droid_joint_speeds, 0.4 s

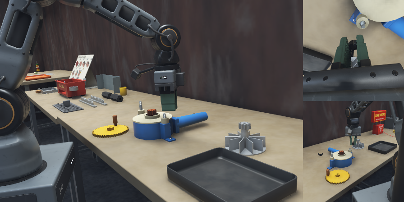R joints -8 17 106 0 58 30, 485 57 106, 0 0 -100, 38 92 0, 15. Torso joints 412. Base. Camera 353 -709 279, 10 98 -20, 99 -12 -8

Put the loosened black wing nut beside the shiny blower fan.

[0.24, 0.15, -0.11, -0.01, -0.05, -0.96, 1.00, 0.000, 0.000, 0.000, 0.000]
